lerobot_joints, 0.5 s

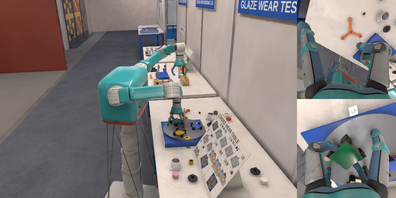R joints 99 14 -98 93 -83 63 -40, 353 49 71, -2 2 -100, 70 -71 -3, 51, tips 0 -33 114, 75 0 122, 0 31 112, -75 0 122. L joints 84 87 -52 120 -64 105 63, 343 330 335, 0 1 -100, 100 9 0, 66, tips 0 39 119, 94 0 111, 0 -39 119, -96 0 109. Torso joints 493. Base. Camera 526 -1499 897, -22 90 -38, 98 22 -4
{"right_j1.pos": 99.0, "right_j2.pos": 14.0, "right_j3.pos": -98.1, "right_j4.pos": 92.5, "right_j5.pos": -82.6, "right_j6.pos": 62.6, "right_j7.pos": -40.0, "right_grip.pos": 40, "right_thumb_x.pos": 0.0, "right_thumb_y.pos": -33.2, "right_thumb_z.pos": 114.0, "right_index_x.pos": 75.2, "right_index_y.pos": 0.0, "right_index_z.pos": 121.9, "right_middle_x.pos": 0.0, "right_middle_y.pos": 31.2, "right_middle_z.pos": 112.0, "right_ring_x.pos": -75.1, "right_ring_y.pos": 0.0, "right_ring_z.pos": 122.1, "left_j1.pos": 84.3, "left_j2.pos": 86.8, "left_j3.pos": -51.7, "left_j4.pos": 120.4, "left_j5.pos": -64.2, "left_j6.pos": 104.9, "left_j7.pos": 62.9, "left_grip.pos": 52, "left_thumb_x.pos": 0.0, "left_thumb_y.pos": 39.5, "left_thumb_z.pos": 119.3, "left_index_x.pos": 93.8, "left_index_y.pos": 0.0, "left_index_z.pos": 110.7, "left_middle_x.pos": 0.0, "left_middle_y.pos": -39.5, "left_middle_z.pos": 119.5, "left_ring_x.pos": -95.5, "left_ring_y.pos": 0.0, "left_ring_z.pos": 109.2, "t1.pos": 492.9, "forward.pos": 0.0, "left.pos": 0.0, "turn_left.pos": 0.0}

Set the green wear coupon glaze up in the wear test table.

{"right_j1.pos": 97.5, "right_j2.pos": 13.0, "right_j3.pos": -99.4, "right_j4.pos": 91.6, "right_j5.pos": -84.0, "right_j6.pos": 61.5, "right_j7.pos": -39.9, "right_grip.pos": 29, "right_thumb_x.pos": 0.0, "right_thumb_y.pos": -25.2, "right_thumb_z.pos": 111.0, "right_index_x.pos": 75.7, "right_index_y.pos": 0.0, "right_index_z.pos": 121.8, "right_middle_x.pos": 0.0, "right_middle_y.pos": 22.0, "right_middle_z.pos": 108.8, "right_ring_x.pos": -75.1, "right_ring_y.pos": 0.0, "right_ring_z.pos": 121.8, "left_j1.pos": 84.3, "left_j2.pos": 86.8, "left_j3.pos": -51.7, "left_j4.pos": 120.3, "left_j5.pos": -64.3, "left_j6.pos": 104.9, "left_j7.pos": 62.9, "left_grip.pos": 52, "left_thumb_x.pos": 0.0, "left_thumb_y.pos": 39.5, "left_thumb_z.pos": 119.2, "left_index_x.pos": 96.0, "left_index_y.pos": 0.0, "left_index_z.pos": 108.4, "left_middle_x.pos": 0.0, "left_middle_y.pos": -39.5, "left_middle_z.pos": 120.0, "left_ring_x.pos": -96.9, "left_ring_y.pos": 0.0, "left_ring_z.pos": 107.6, "t1.pos": 492.8, "forward.pos": 0.0, "left.pos": 0.0, "turn_left.pos": 0.0}
